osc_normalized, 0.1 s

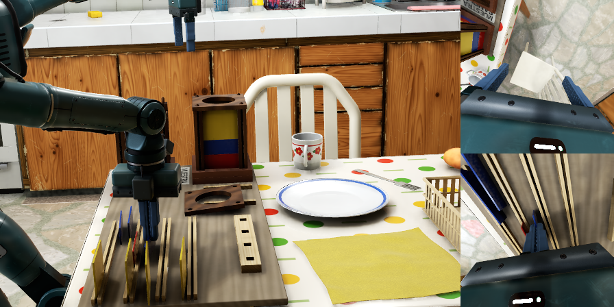R 421 -312 47, 0 0 -100, 99 -14 0, 1. L 487 371 279, 1 0 -100, -26 97 0, 110. Base. Camera 515 -1469 532, 4 96 -29, 100 -5 -3

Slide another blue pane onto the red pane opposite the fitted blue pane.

[0.006, -0.001, 0.061, 0.000, 0.000, 0.000, 0.99, 0.000, 0.000, 0.000, 0.000, 0.000, 0.000, -1.00, 0.000, 0.000, 0.000]
